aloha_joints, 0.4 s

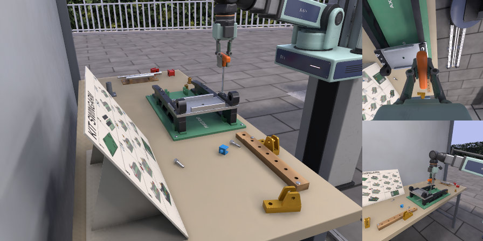R joints -14 102 40 40 1 -101 111, 565 130 1012, 0 2 -100, -99 13 0, 16. Torso joints 642. Base. Camera 1010 989 1237, -28 -86 -43, -95 32 -3
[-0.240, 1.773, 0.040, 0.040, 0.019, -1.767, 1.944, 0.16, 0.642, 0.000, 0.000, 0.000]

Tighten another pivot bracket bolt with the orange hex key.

[-0.249, 1.773, 0.037, 0.037, 0.007, -1.753, 2.873, 0.00, 0.641, 0.000, 0.000, 0.000]
